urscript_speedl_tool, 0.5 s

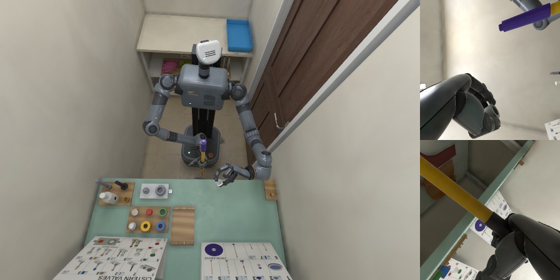R -15 1166 348, -54 4 -84, 84 1 -54, 33, tips 17 -10 123, 24 40 66, 6 39 66, -13 36 60. L 94 810 189, -77 19 -61, 59 57 -57, 23, tips 17 -26 124, 25 -65 125, 6 -65 124, -14 -43 57. Base. Camera 2051, 6 90 44, 100 -6 0

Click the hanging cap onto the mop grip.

speedl(in_tool([0.000, 0.000, 0.000, 0.00, 0.00, 0.00]), a=5) # right
rq_move(161) # right
set_thumb([0.000, 0.000, 0.000]) # right
set_index([0.000, 0.000, 0.000]) # right
set_middle([0.000, 0.000, 0.000]) # right
set_ring([0.000, 0.000, 0.000]) # right
speedl(in_tool([0.065, -0.149, -0.060, 0.37, -0.05, 0.59]), a=5) # left
rq_move(233) # left
set_thumb([0.000, 0.000, 0.000]) # left
set_index([0.000, 0.000, 0.000]) # left
set_middle([0.000, 0.000, 0.000]) # left
set_ring([0.000, 0.000, 0.000]) # left
set_base([0.000, 0.000, 0.000])
